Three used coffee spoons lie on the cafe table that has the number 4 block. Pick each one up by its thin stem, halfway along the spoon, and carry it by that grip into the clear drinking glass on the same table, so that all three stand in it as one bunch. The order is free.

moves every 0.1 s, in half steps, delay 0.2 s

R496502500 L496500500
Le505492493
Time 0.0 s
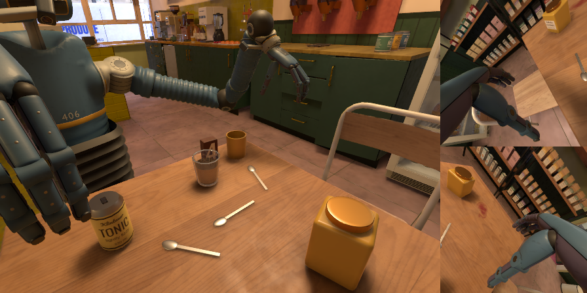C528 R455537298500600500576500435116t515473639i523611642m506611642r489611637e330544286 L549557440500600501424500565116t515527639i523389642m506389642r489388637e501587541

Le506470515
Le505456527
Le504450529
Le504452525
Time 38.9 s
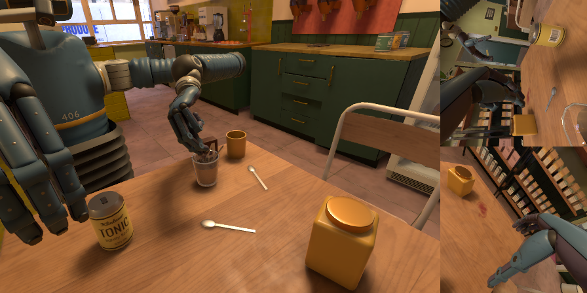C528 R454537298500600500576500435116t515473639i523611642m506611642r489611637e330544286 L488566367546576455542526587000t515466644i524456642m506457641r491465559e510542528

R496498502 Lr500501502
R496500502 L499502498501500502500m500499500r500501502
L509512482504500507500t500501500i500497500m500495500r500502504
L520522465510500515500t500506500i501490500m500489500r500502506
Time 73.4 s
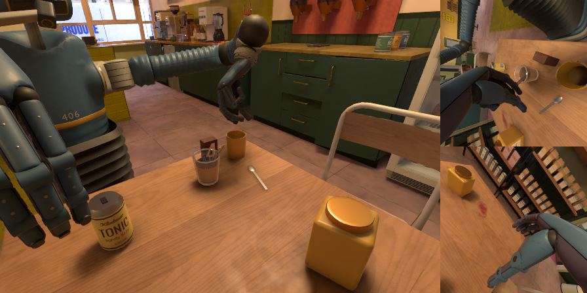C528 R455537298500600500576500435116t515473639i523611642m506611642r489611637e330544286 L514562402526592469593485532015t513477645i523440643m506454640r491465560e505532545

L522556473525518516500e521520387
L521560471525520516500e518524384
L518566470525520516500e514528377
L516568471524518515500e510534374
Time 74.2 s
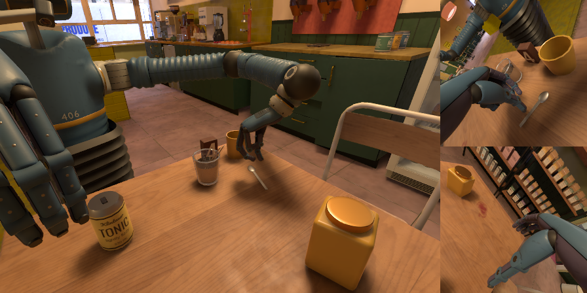C528 R454537298500600500576500435116t515473639i523611642m506611642r489612637e330543286 L522590392495600500600505502015t513477645i523440643m506454640r491465560e511538509

L498518501502500499500
hold
hold
L497500499
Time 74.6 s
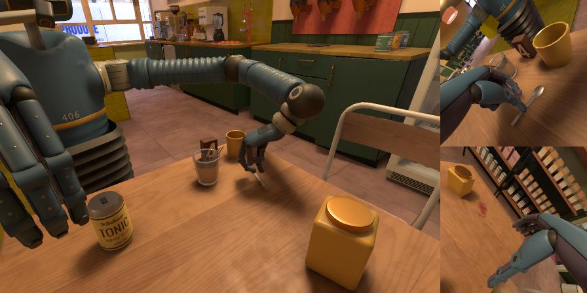C528 R454537298500600500576500435116t515473639i523611642m506611642r489612637e330544286 L523597391494600504600506500015t513477645i523440643m506454640r491465560e512542504

L498504501
L501510502
L501516502500502500500
L500518500
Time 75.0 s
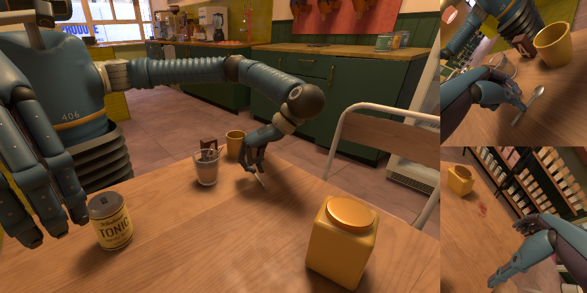C528 R454537298500600500576500435116t515473639i523611642m506611642r489612637e330544286 L523597391494600504600506501015t513477645i523440643m506454640r491465560e512542503

L500516500
L498514501
L498512501
L498508501
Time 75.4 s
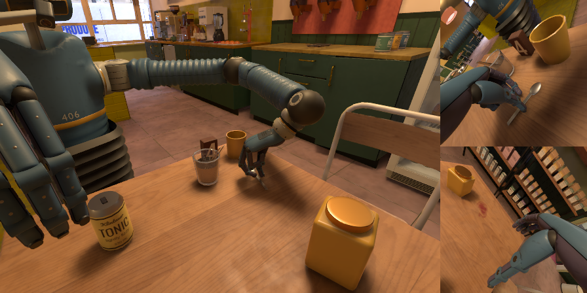C528 R455537298500600500576500435116t515473639i523611642m506611642r489612637e330544286 L524601390494600504600506500015t513477645i523440643m506454640r491465560e512544503

L498504501t500499500
hold
Lt500499500
Lt500498500
hold
Lt502491499
Lt502491499
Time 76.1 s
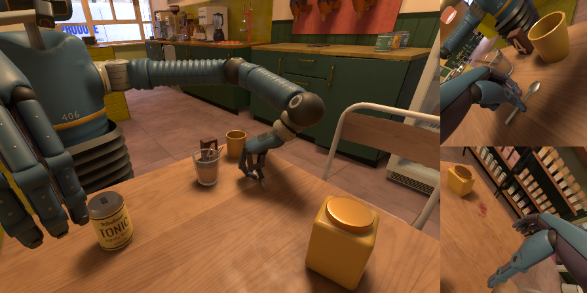C528 R454537298500600500576500435116t515473639i523611642m506611642r489612637e330544286 L524602390494600504600506500014t513476644i523440643m506454640r491465560e512545503

hold
L496502502
Lm499504498
Lt500497500m499505498
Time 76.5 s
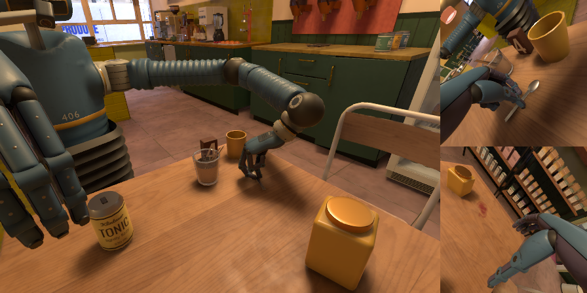C528 R455537298500600500576500435116t515473639i523611642m506611642r489612637e330544286 L524602390494600504600506500008t515469644i523440643m506452641r491465560e512545503

Lm499506497
Lm500507496
hold
hold
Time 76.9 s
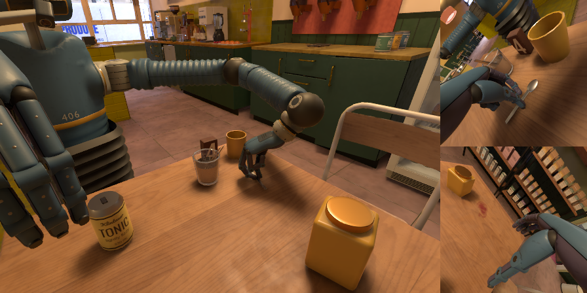C528 R454537298500600500576500435116t515473639i523611642m506611642r489612637e330544286 L524602390494600504600506500008t515470644i523440643m505453641r491465560e512545503

hold
L499502503
L501502502
hold
L501502502
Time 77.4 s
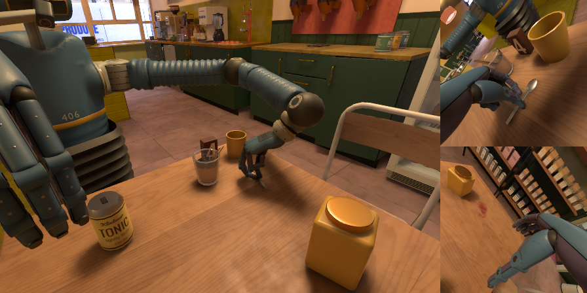C528 R454537298500600500576500435116t515473639i523611642m506611642r489612637e330544286 L524602390494600504600506500009t515470644i523440643m505453640r491465560e512545503

hold
L501502502
hold
hold
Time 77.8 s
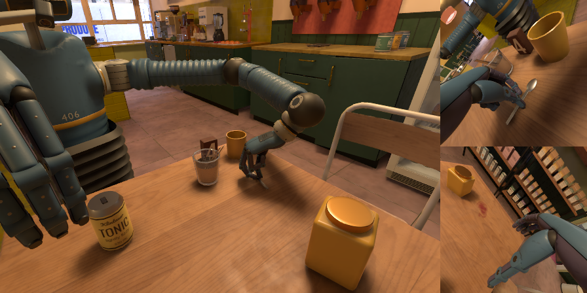C528 R454537298500600500576500435116t515473639i523611642m506611642r489612637e330544286 L524602390494600504600506500008t515470644i523440643m505453640r491465560e512545503

L498506501
L498510501
hold
Lm501501500
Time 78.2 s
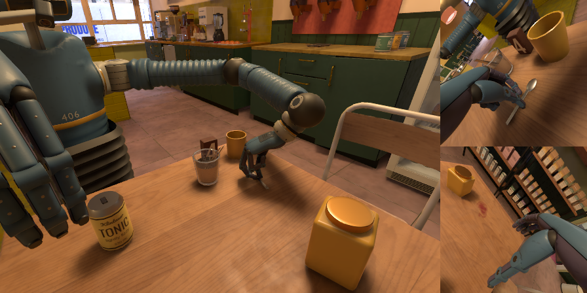C528 R454537298500600500576500435116t515473639i523611642m506611642r489612637e330544286 L524602390494600504600506500008t515470644i523440643m505453640r491465560e512545503

L499504503
L499498503m501502499e497506465
Lm500505497
Lm499506496
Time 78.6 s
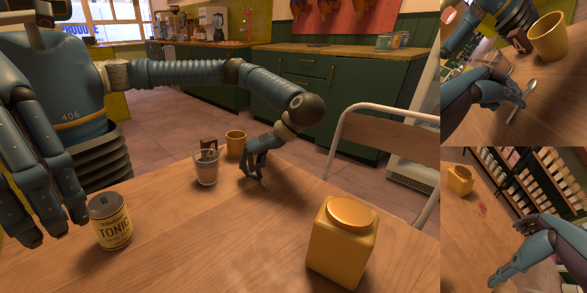C528 R454537298500600500576500435116t515473639i523611642m506611642r489612637e330544286 L524602390494600504600506500008t515469644i523440643m506452641r491465560e512545502

Lm499507496
R496500502 L496500502m499507496
Lt501493499
Lt501490499
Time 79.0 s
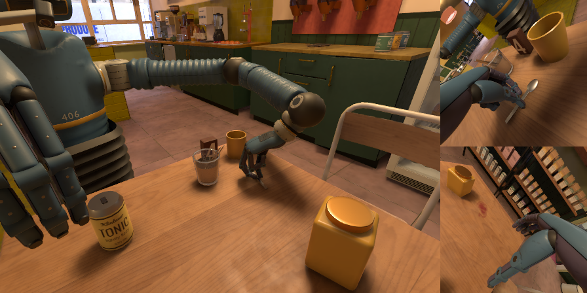C528 R454537298500600500576500435116t515473639i523611642m506611642r489612637e330544286 L524602391494600504600506500008t515470644i523440643m506452641r491465560e512544503

Lm499507496
Lt501490499m499507496
Lt500490499
hold
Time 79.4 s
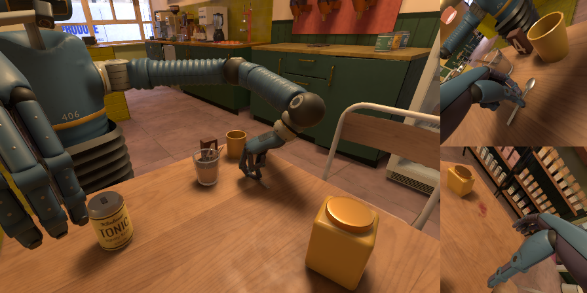C528 R454537298500600500576500435116t515473639i523611642m506611642r489612637e330544286 L524602391494600504600506500006t516467644i523440643m505452641r491465560e512544503

hold
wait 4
L499500503
hold
hold
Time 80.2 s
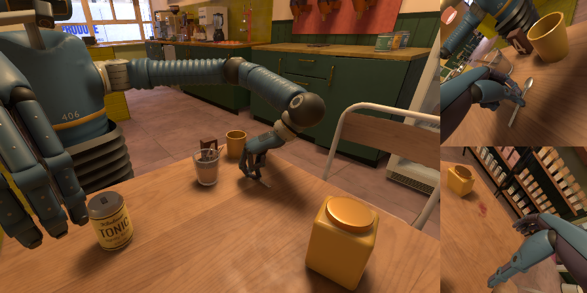C528 R454537298500600500576500435116t515473639i523611642m506611642r489612637e330544286 L524602391494600504600506500006t517466644i523440643m505451641r491465560e512544503

L498498501
L498492501
L498486501
L498482501
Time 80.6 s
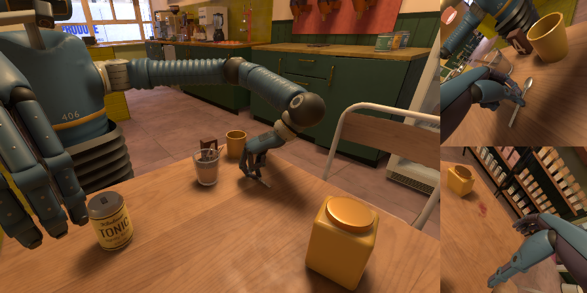C528 R454537298500600500576500435116t515473639i523611642m506611642r489612637e330544286 L524602391494600504600506500005t517466644i523440643m505451641r491465560e512544503

L498476501
L498472501
L496480502
hold
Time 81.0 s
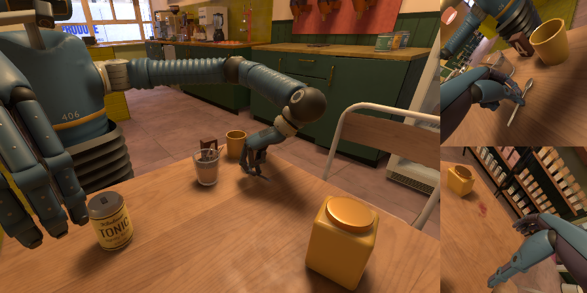C528 R454537298500600500576500435116t515473639i523611642m506611642r489612637e330544286 L524598391494600504600506500004t517465644i523440643m505451641r491465560e512543503

hold
hold
L496478502496498497500e498496471
L493456504492494493500
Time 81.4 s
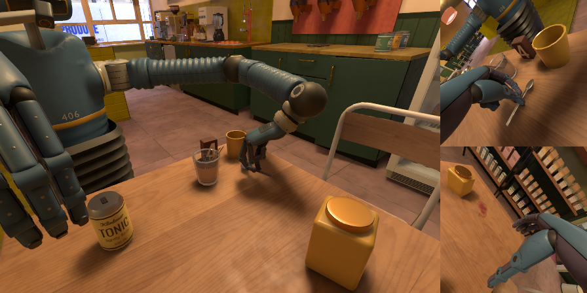C528 R454537298500600500576500435116t515473639i523611642m506611642r489612637e330544286 L524596391494600504600506500004t517465644i523440643m505451641r491465560e512542503

L487440505485488485500
L480442506481484481500
L478440505478482480500
L474446507478482480500e498486530
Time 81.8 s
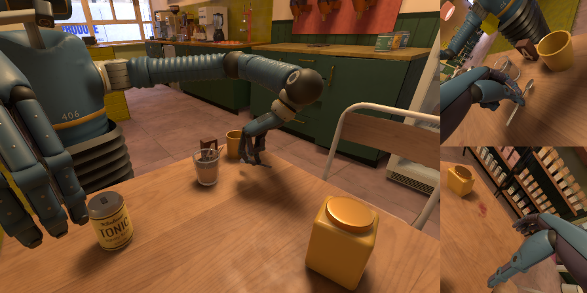C528 R454537298500600500576500435116t515473639i523611642m506611642r489612637e329543286 L523588391499600498600501504004t517464644i523440643m505451641r491465560e511538509

L472450506478482480500e497486529
R498500501 L469452505478482480500e496492531
L466456504478482480500e496494527
L464462505478482480500e496496522
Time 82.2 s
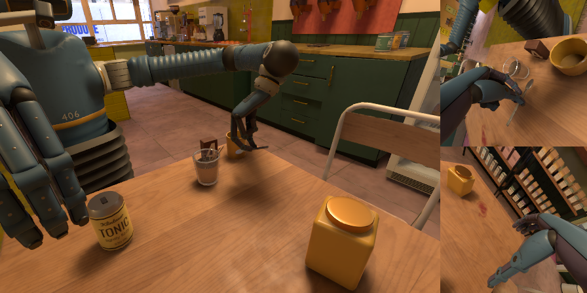C528 R454537298500600500576500435116t515473639i523611642m506611642r489612637e329544286 L519577391516597484597487518004t517464644i523440643m505451641r491465560e510533522

L462460505478484480500e495494525
L458464506478484480500
L454470507478482480500
L450470504478482480500
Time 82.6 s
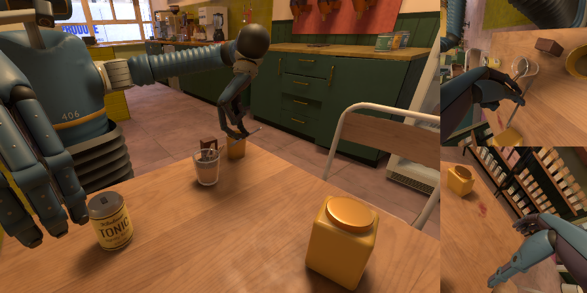C528 R454537298500600500576500435116t515473639i523611642m506611642r489612637e330543286 L513567391534590472591476534004t517464644i523440643m505451641r491465560e508529534

L444476505478482480500
L441484504478484480500
L437498504478484480500e498496501
L434512503480484479500e502502492
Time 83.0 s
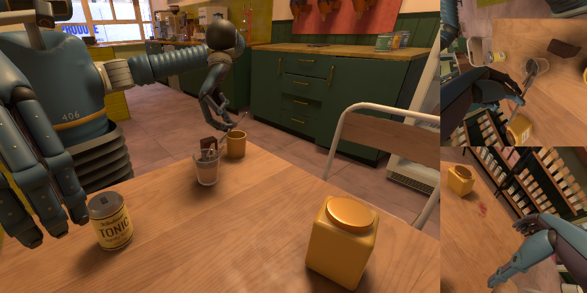C528 R454537298500600500576500435116t515473639i523611642m506611642r489612637e330544286 L504561392551578464581470550004t517464644i523440643m505451641r491465560e506527542

L445524502485488485500e508516485
L465530503492494493500e509522484
L485524501e508516480
hold
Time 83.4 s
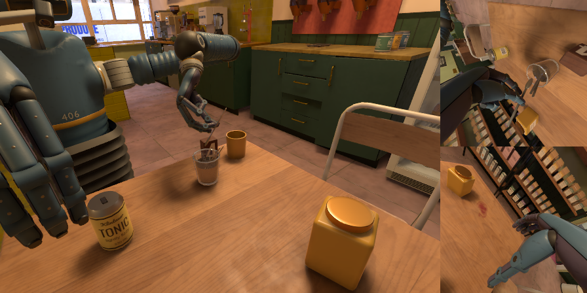C528 R454537298500600500576500435116t515473639i523611642m506611642r489612637e330544286 L492561392566564460570467563004t517464644i523440643m505451641r491465560e505527545

hold
hold
hold
hold
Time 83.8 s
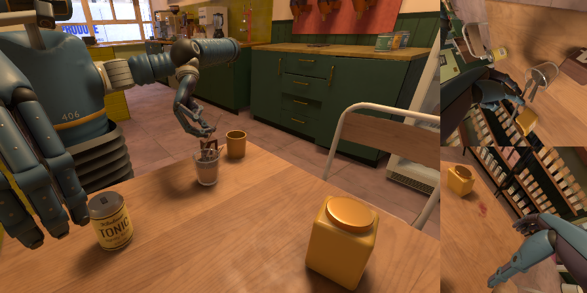C528 R454537298500600500576500435116t515473639i523611642m506611642r489612637e330544286 L491565393566563460569468564004t517464644i523440643m505451641r491465560e505528545

L496514502
L496528505
L495540507
L495542507
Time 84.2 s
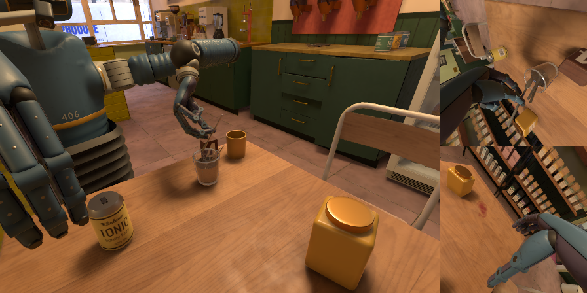C528 R454537298500600500576500435116t515473639i523611642m506611642r489612637e330544286 L491566393566563460570468564004t517464644i523440643m505451641r491465560e505528545

L495544507
L495542507
L496536505
L496530505
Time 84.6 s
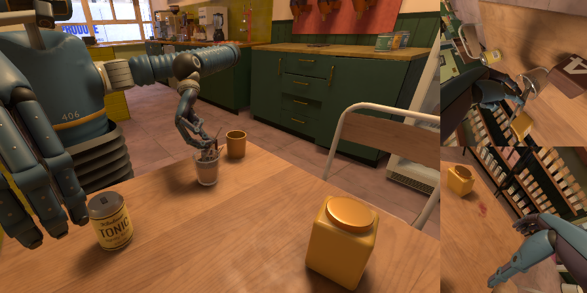C528 R454537298500600500576500435116t515473639i523611642m506611642r489612637e330544286 L490576394566564460570468564004t517464644i523440643m505451641r491465560e505533546

L496516502
hold
Lt497503500m500507496
Lt497504500i500499499
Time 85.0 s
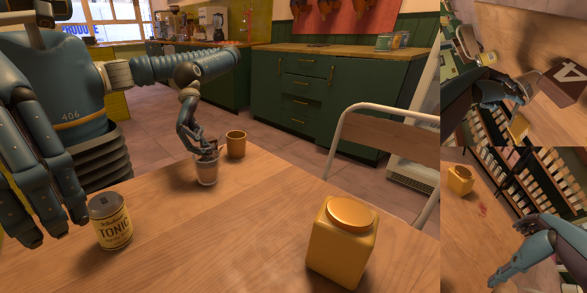C528 R454537298500600500576500435116t515473639i523611642m506611642r489612637e330544286 L490580395566563460570468564003t518464644i523441643m505451641r491465560e505536547

Lt496505500i499498499
Lt499510500i499497499m500499500
Lt499510501i500497501
Lt499510500
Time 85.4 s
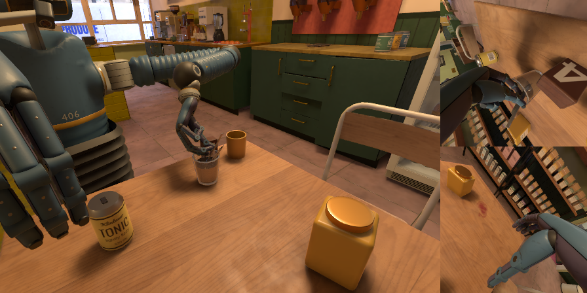C528 R454537298500600500576500435116t515473639i523611642m506611642r489612637e330544286 L490580395566564460570468564008t516470644i522440641m505454640r491465560e505536547

Lt500504500i501502501
Lt500498500i501504501
Li501504500
Lt500497500
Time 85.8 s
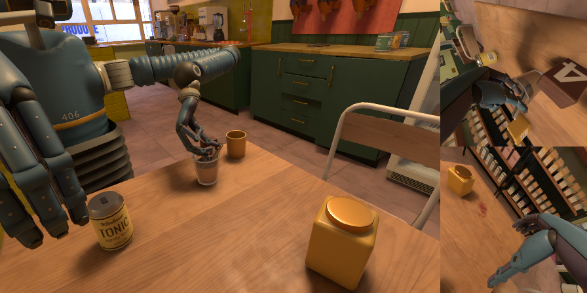C528 R454537298500600500576500435116t515473639i523611642m506611642r489612637e330544286 L490580395566564460570468564019t515479644i523440643m505452641r491465560e505536547

Li500499499
hold
Li499498500
Li499497501
Li499496501
Li500499500
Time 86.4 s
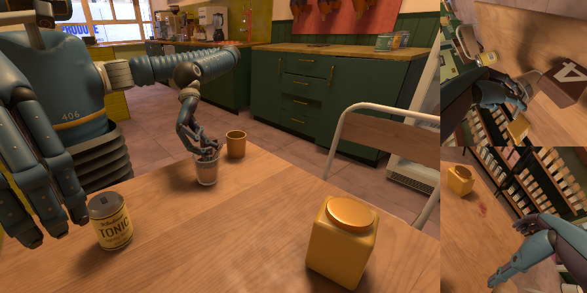C528 R454537298500600500576500435116t515473639i523611642m506611642r489612637e330544286 L490580395566564460570468564014t516476645i523441642m505452641r491465560e505536547

Li501501500
L496492502e505496484
L495482503i501502499
L489466506
L481456508
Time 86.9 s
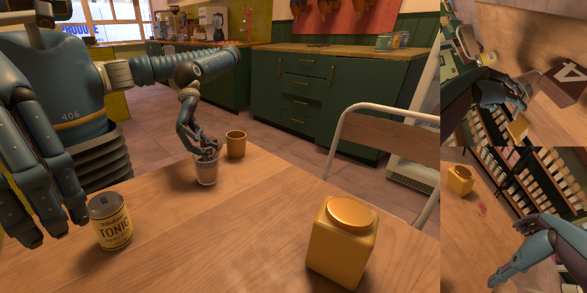C528 R454537298500600500576500435116t515473639i523611642m506611642r489612637e330544286 L490580395566564460570468564015t516476645i523440643m505452641r491465560e505535547

L477442512i499499501
L474432514
L470428516e500472487
L472430515e500472487
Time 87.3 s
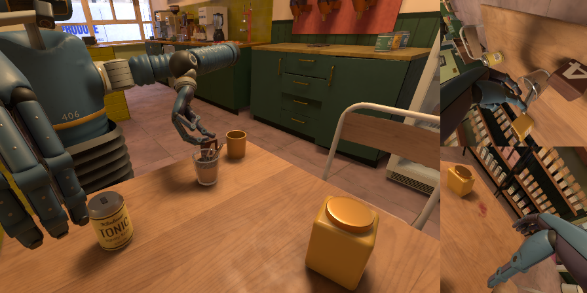C528 R454537298500600500576500435116t515473639i523611642m506611642r489612637e330544286 L487571397566563460570468564014t516476645i523441642m505452641r491465560e504531548

L481454510e502484487
hold
hold
hold
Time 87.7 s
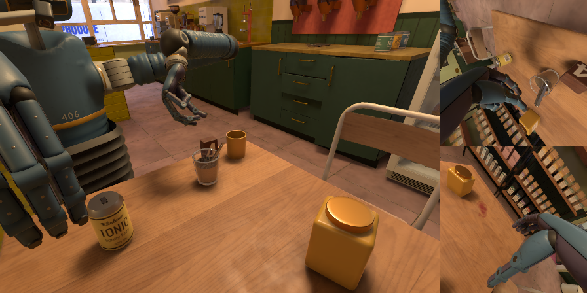C528 R454538298500600500576500435116t515473639i523611642m506611642r489612637e330544286 L482558400566563460570468564015t516476645i523440643m505452641r491465560e503525549

L488478511t499500500i501501500m502489502r500504509
L480454522t499504500i501498500m502486502
L476440531t499508500i501494500m501485501r500502508
L474438536t500510500i500491500m500488500
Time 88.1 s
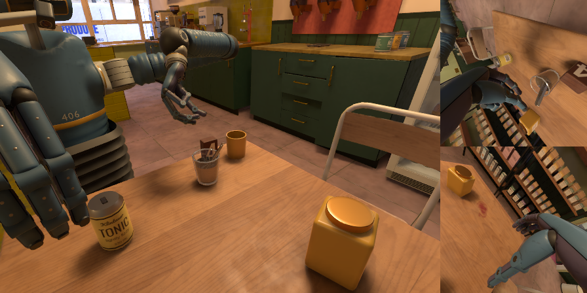C528 R455537298500600500576500435116t515473639i523611642m506611642r489612637e330544286 L482556400566564460570468564016t515476645i523440643m505449641r491467563e503524550

R498500501 L477444537t500511500i500489500m500489500
L481454533t500511499i500489500m500489500e494488506
L487468523t500511499i500489500m500490500
L490478515
